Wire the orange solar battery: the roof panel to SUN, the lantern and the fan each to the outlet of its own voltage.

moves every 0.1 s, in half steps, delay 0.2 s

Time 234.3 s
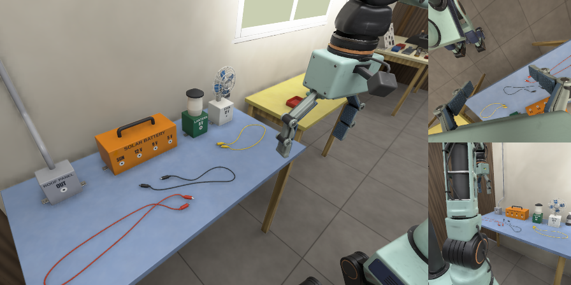C538 R551573344501600500409501458138e637516333

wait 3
Re501500508
hold
hold
Re500502510
hold
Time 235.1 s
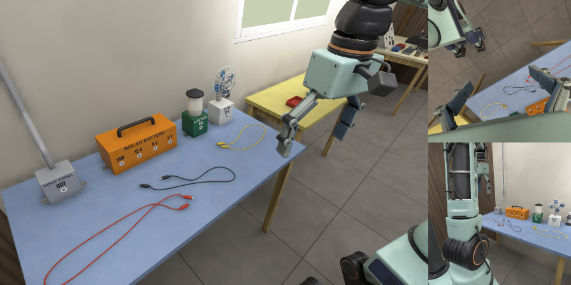C538 R551572344501600500409501458138e637516334

hold
hold
hold
hold
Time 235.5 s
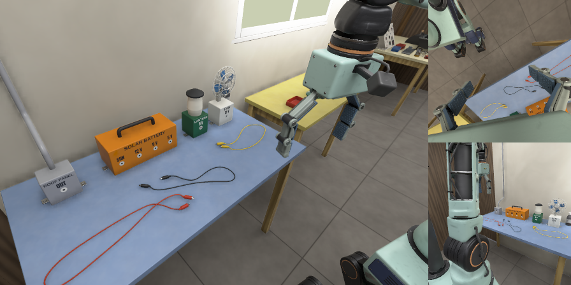C538 R551573344501600500409501458138e637516335

B501501501
B504504503
B508509506
B512515510
B516521514
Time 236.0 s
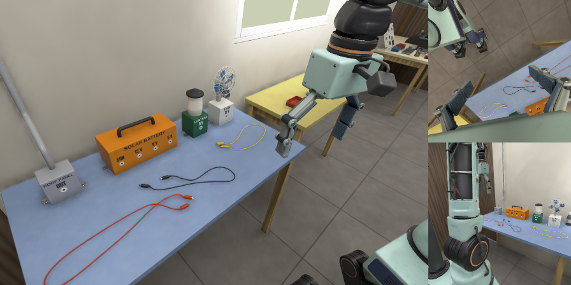C538 R550572344501600500410501457138e636516335

B520525517
B523528519
B525532521
B527534522
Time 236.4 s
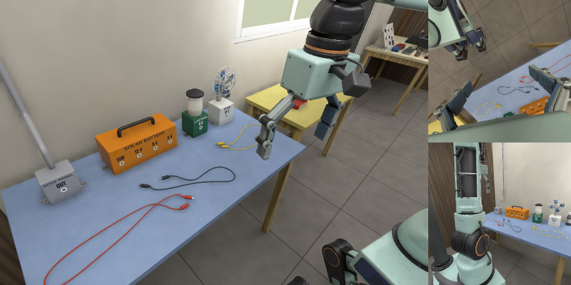C538 R539572342501600500411501454138e626516337

B529536524
B529536525
B528536525
B528536524
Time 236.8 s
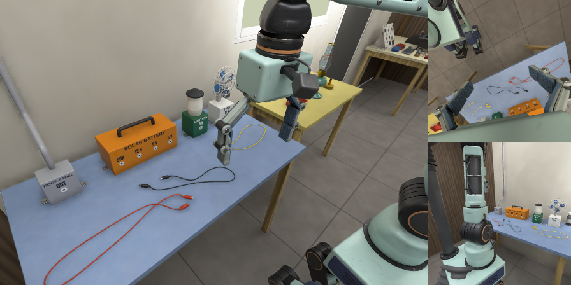C538 R519572338501600500415501448138e606516339

B528534523
B526531521
B522528519
B519525517
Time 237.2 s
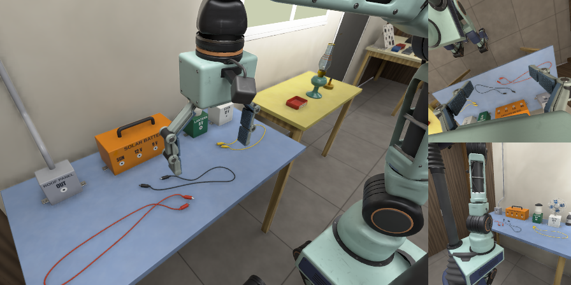C538 R498573332501600500419501442138e585516339

B517521515
B513516511
B509511507
hold
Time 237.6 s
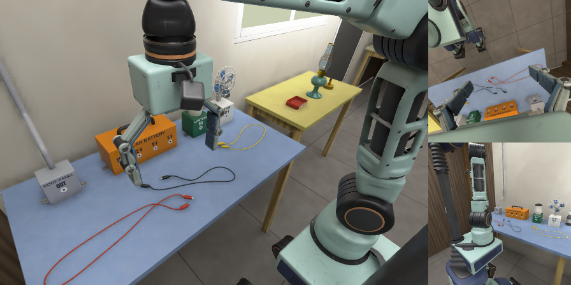C538 R484573327501600500422501437138e570516339

hold
hold
hold
hold
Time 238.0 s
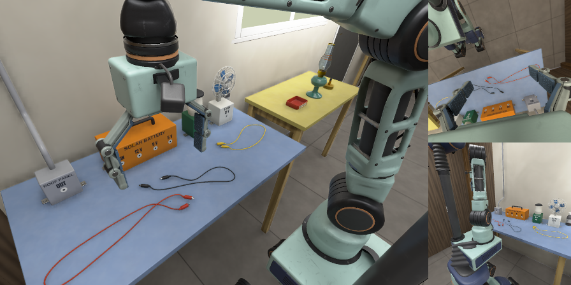C538 R481573326501600500423501436138e566516339

hold
R496506508500498500460
R491516518501496502460
R484530531503492503460
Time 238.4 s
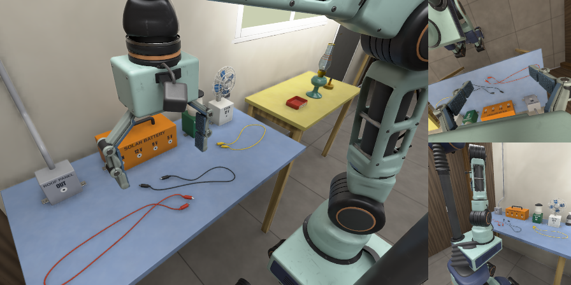C538 R481573326501600500423501436138e567516339

R478544546505486503500
R471558559507482505500
R465566569506480508460
R464570573508480509460
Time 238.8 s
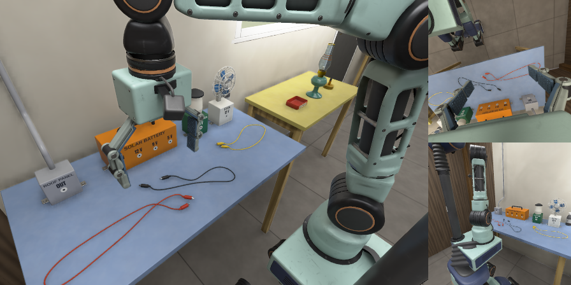C538 R477580334499600503428501430132e566516340

R465568572506480508460
R465570572506478508460
R464570570506478511460
R465570569506480511462
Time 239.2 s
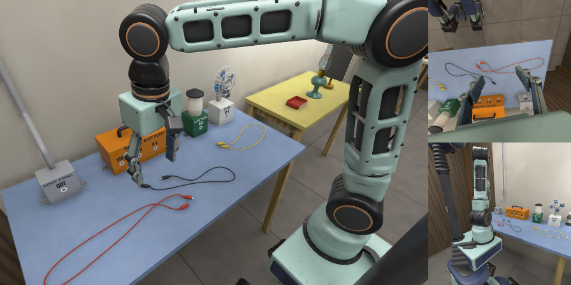C538 R469596349493600506441501420077e563517344

R467572570506480511500
R465572569505478509500
R465574569505478509500
R464574567505480509500
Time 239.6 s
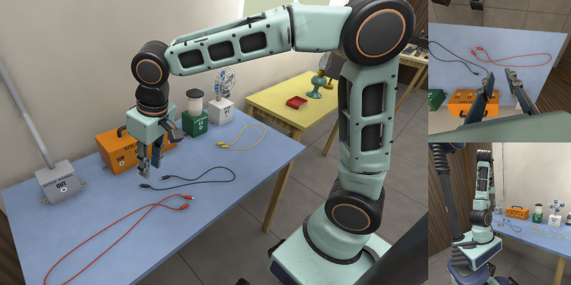C538 R462612364485599508454500411032e558519349

R466574566503480510500
R466576566503478510500
R469578566504478512500
R467578565504480512500
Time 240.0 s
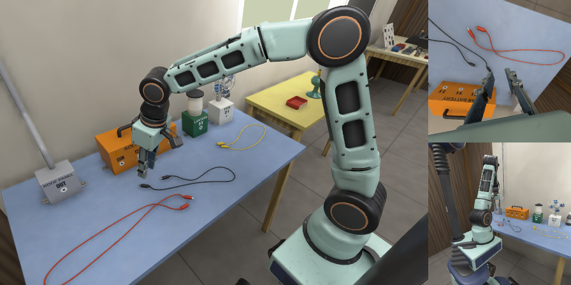C538 R454628379478597507470500405032e551524359

R469574563503480510500
R471566557502482509500
R476556547501484507500
R482538532501490507500
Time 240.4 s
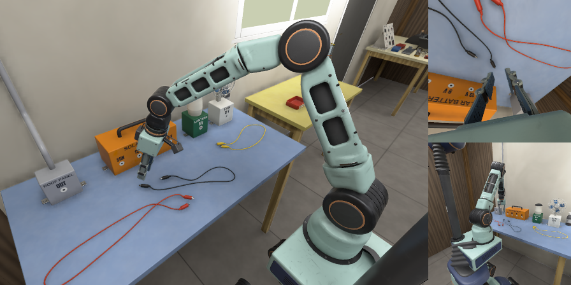C538 R447645393470595504485500401032e544532371

R489524519501494504500
R495508509
hold
R500500500
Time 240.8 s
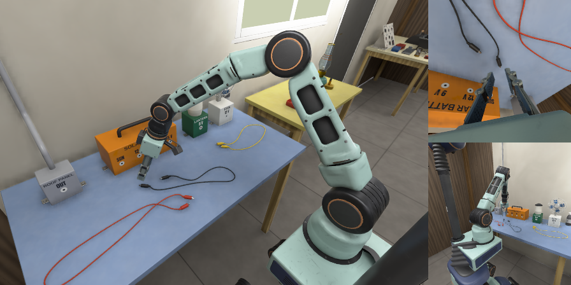C538 R444653399466594502493500400032e541539380

hold
R502502499
R502508499
R503516497
R505532493e496510511
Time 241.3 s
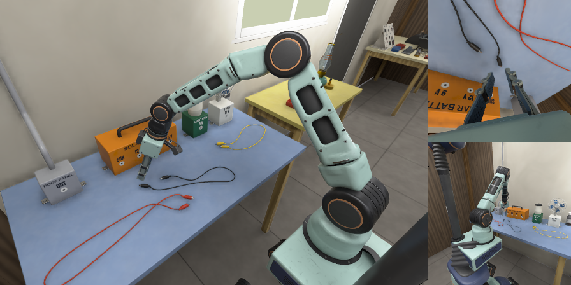C538 R444653399466594502492500400032e540539380

R507544492e493514513
R506548495e488516510
R503544497e487516506
R502532499501498502500e488512504
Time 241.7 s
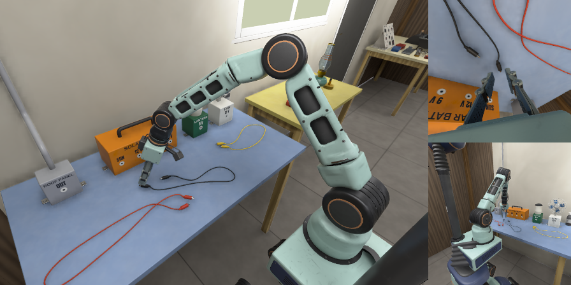C538 R445659398466594502492500400032e539541382

R502522499e493508503
R500510500e496504501
Re497502500
hold
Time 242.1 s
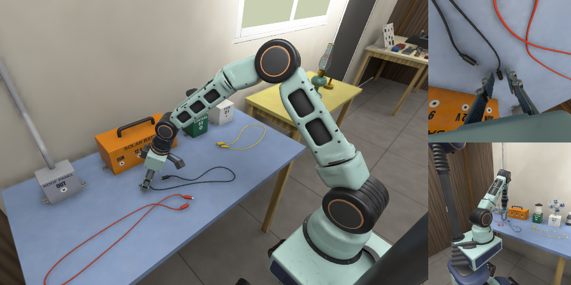C538 R446667398465594502493500400032e537544383

R500502500500500500468
hold
hold
hold
hold
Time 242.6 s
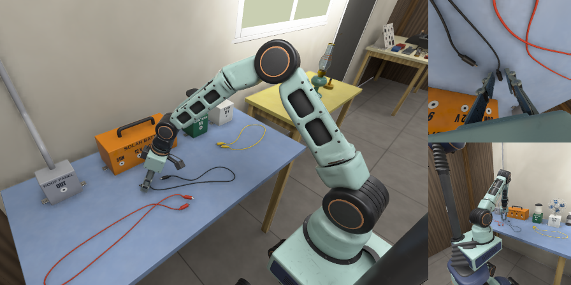C538 R446667397465594502494500400025e536544383

hold
hold
hold
hold
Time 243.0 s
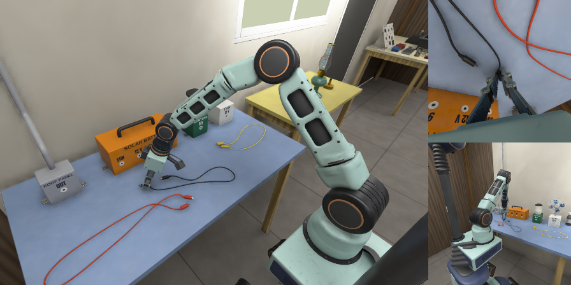C538 R446667397465594502493500400012e536544383

hold
R503490500
R503478500500502500500
R497462493497506500500
R485452481494510499500
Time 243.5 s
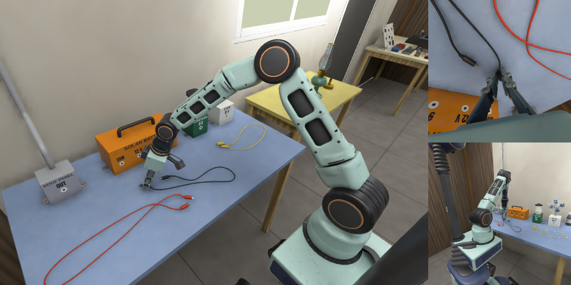C538 R446667398465594502493500400011e537544383

R461458470493516501500
R439472459488522502500
R428482455487526503500
R426484452487528503500
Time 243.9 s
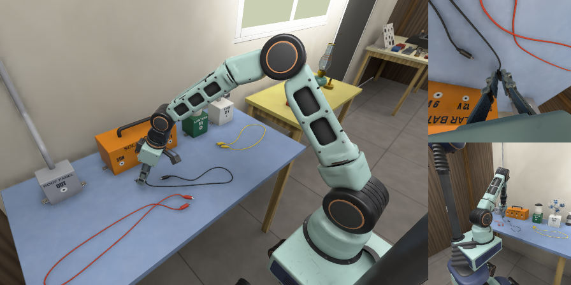C538 R442658394465594502485497401011e537541379

R426484452488528504500
R426484452488528507500
R427482456488526507500
R428486458489526506500
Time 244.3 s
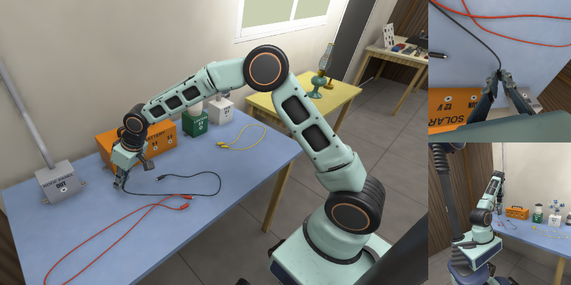C538 R426654384465594500465487407011e527545372

R427490461491526508500
R431496465491526508500
R430504474489526509500
R433512484492524509500
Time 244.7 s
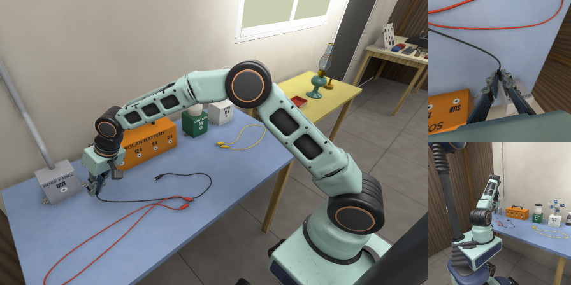C538 R410651374460592500448478417011e518551365

R438520493492520509500
R448522499493518508500
R463520502497514505500
R477512500499508506500
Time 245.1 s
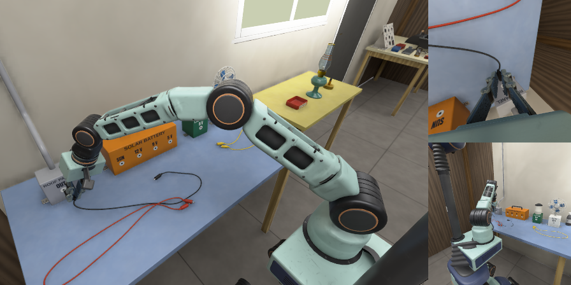C538 R395653370456590502436470430011e509561360

hold
hold
hold
hold
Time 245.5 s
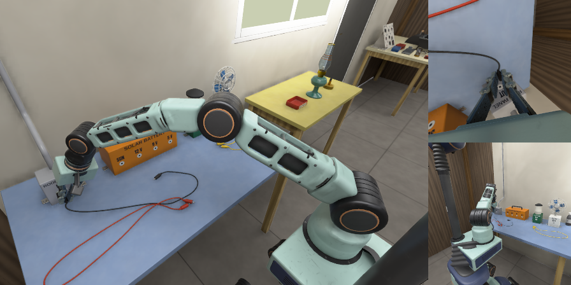C538 R390657370453588503432466435011e506566358

R498502510499500498500
R494504518
R490508526
R488508527500502500500
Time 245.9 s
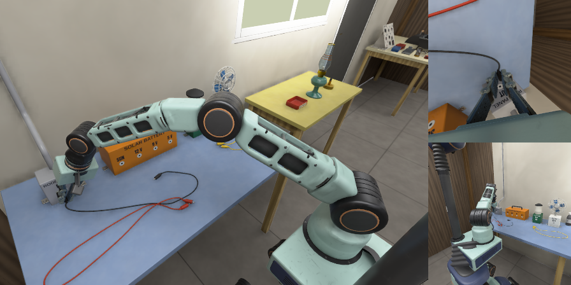C538 R390656371453588503432466435011e505567359

R488504523
R488500517
R484498518501500502500
R480498523
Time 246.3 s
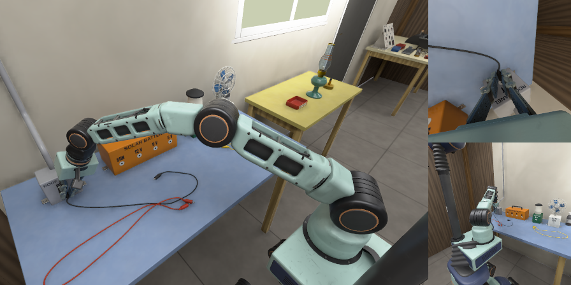C538 R387658377454589503431467436011e504572361

R478496528504500505500
R475496530
R475496530506502508500
hold
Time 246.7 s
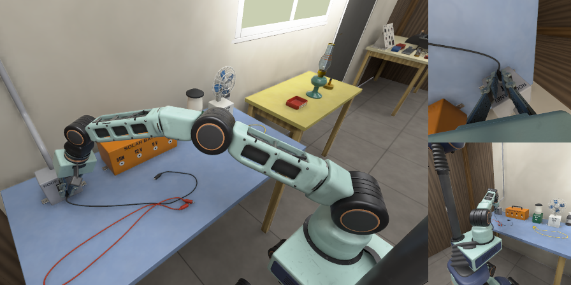C538 R386658378456590502431467435011e502578361

hold
R485496517505502506500
R492498512504502505500
R498498504
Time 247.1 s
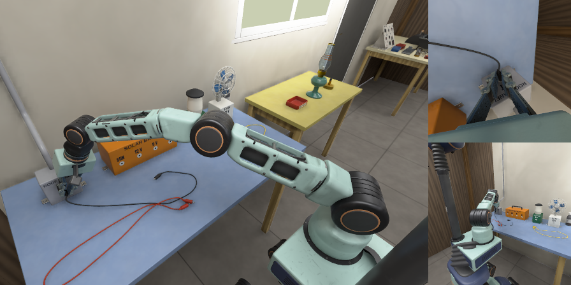C538 R385658378455589502431467435011e501579361

R502500499501502504500
R503500500
R503500500500500500521
hold
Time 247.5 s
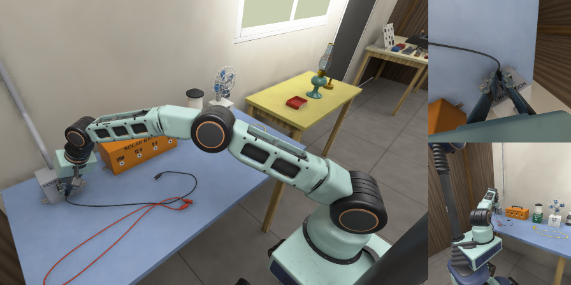C538 R385658378454589503431466436011e502576362

hold
hold
hold
hold
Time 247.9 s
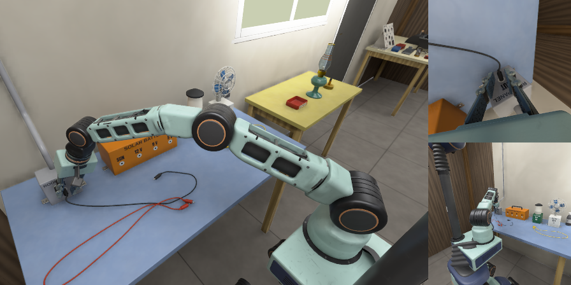C538 R386658378454589503431466436033e503575362

R502488496
R508476494
R525464493502492499500
R543460496502484496500
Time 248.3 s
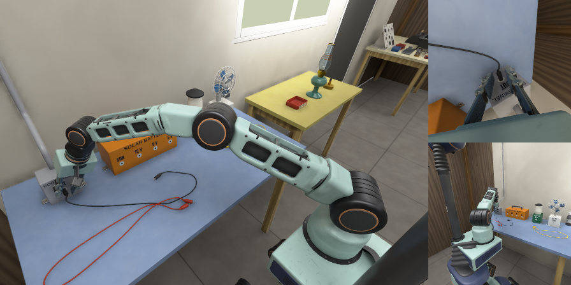C538 R386657378454589503431466435033e503574361

R561468502503476495500
R570486508507470492500
R574494512508468494500
R572494516508466494500
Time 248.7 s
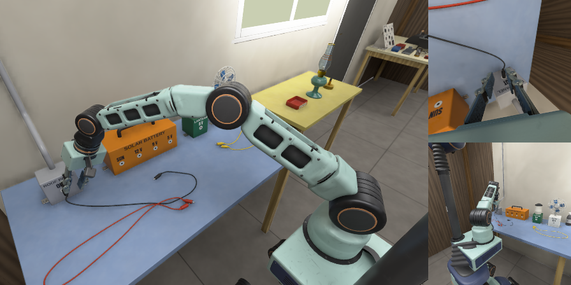C538 R397650377456590499440470426033e510562364

R573496524508464494500
R568498527508466494500
R568500530509466495500
R565500533507466497500e545486543
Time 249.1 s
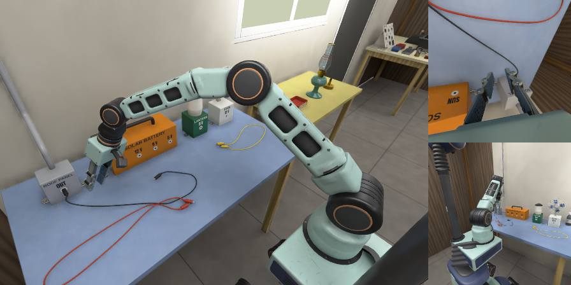C538 R412648382460591494460477411033e520552372

R563500537507466497500e543490545
R561500541507466497500e541490539
R561500538509466498500e540492534
R563502540509466498500e543492532
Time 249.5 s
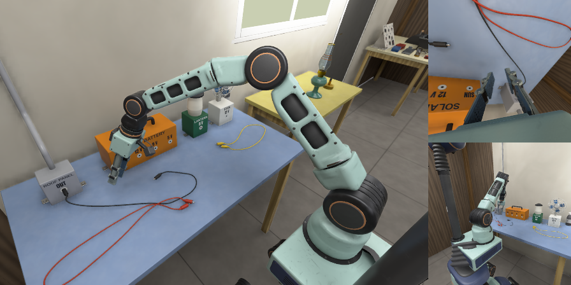C538 R427648389464593490484483403033e531548380

R563502540509466498500e543492532
R563502540510466500500e545492531
R563502540510466500500
R561500538508468501500
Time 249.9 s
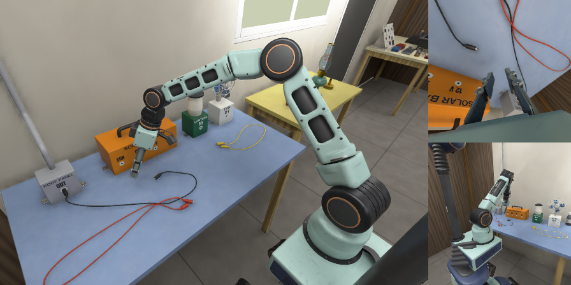C538 R440648398467594487510490401033e540545388

R561502538508466501500
R560506539507468502500
R550524534507476502500
R541544526504484502500
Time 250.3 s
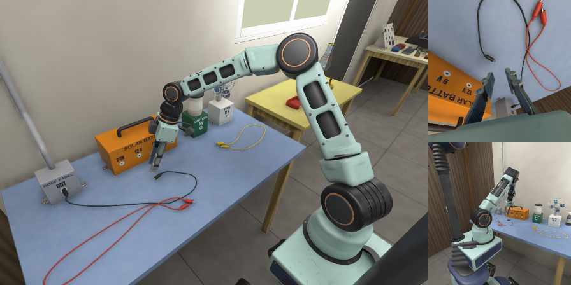C538 R454648406469594486535497406033e551544393

R524544514
R512530508500498500500
R504514502
R501506502
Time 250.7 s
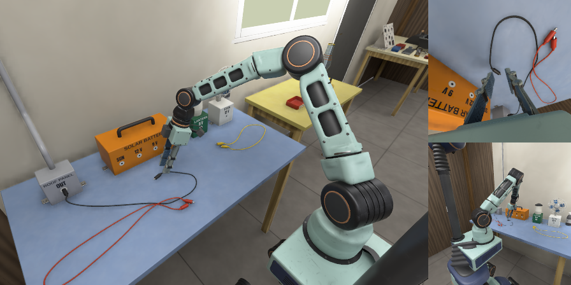C538 R461656411469594484544500410033e556546399

hold
hold
R498500501502496499500
R496502501500492500500
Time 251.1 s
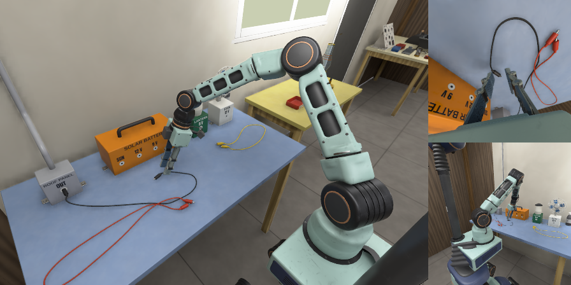C538 R462657411469594484544500410033e556547399

R493504501500486500500
R491504502500480500500
R488506502500478500500
R487508503500476500500
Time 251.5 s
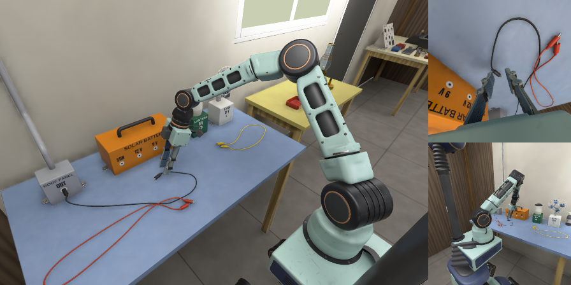C538 R461658411471594482551500414033e555549401

R487508503500474500500
R487506503500474500500
R488506502500474500500
R488508502500474500500
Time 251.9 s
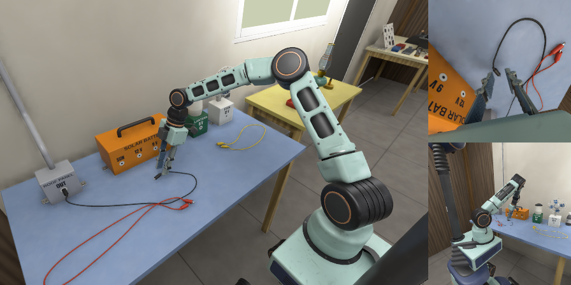C538 R458659412475594477567500425033e553555404

R487508503500476500500
R487508503500476500500
R491516502500480500500
R494526502500486500500
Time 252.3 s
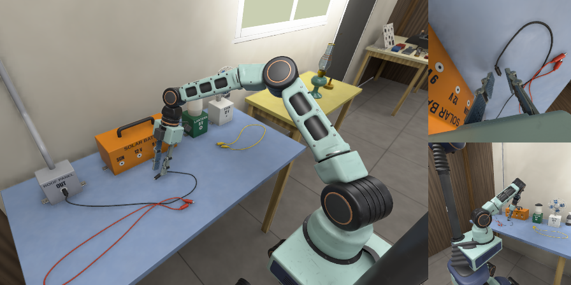C538 R455661412480594472580499440033e548562407

R497528500
R497522500501498502500
R500512500
hold
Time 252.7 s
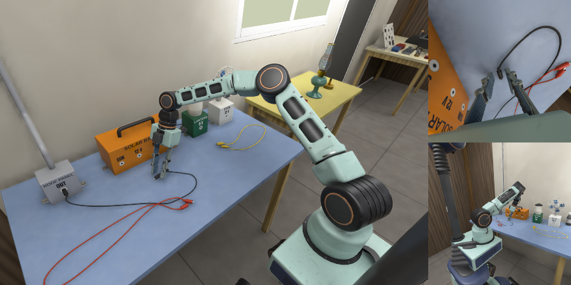C538 R454666413482594471585499447033e545568408

hold
R500500500500500500468
hold
hold
R500500500
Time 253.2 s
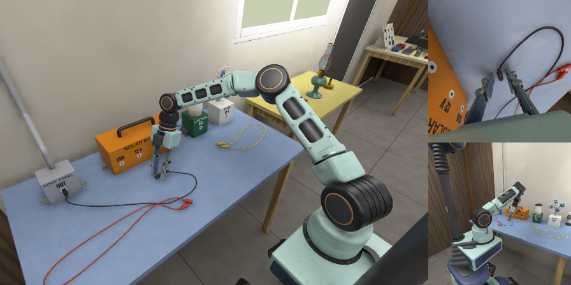C538 R454667413482594471585500447030e545568408

hold
hold
hold
hold
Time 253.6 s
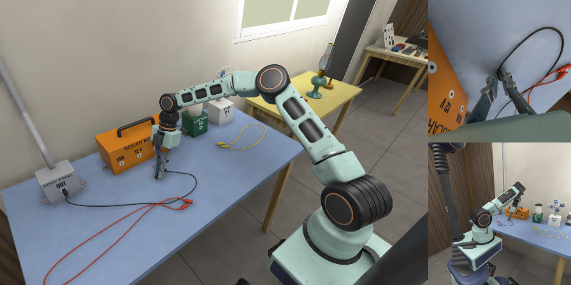C538 R454667413482594471585500447012e545568408

R501490502
R504476505
R505454509
R506436511500502500500
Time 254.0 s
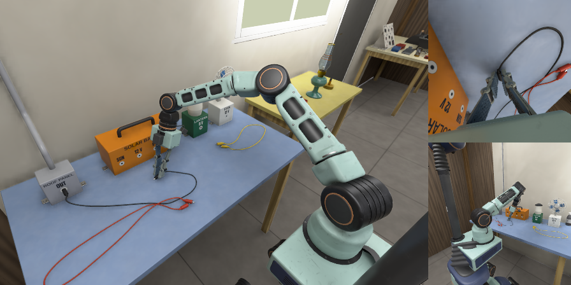C538 R454666413482594471585500447011e545568408

R502430509500510500500
R497438505499518498500e511470488
R488464497499526498500e507478489
R481488492500534500500
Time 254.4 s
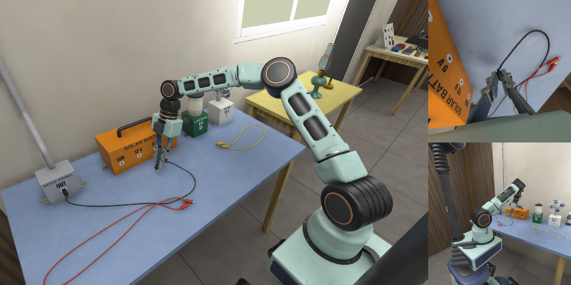C538 R455654415481594472583500444011e548562406

R477500488500536500500
R477500488500536500500
R476502486500538500500
R477500488500538500500
